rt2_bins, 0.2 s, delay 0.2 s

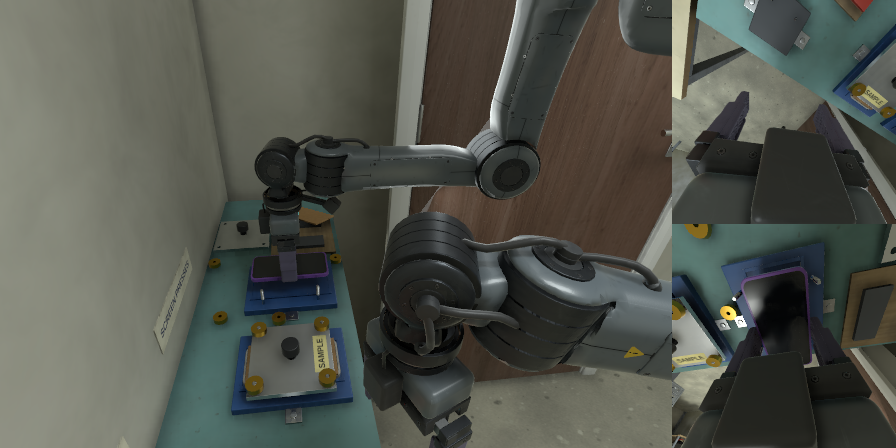R 366 -437 68, 0 0 -100, -36 -93 0, 71. L 390 -41 129, 0 0 -100, 0 -100 0, 94. Base. Camera 557 123 517, -40 -75 -53, -88 47 -1

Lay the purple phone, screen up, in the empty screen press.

0 128 128 122 128 128 128 83 128 128 128 128 128 128 0 128 128 128
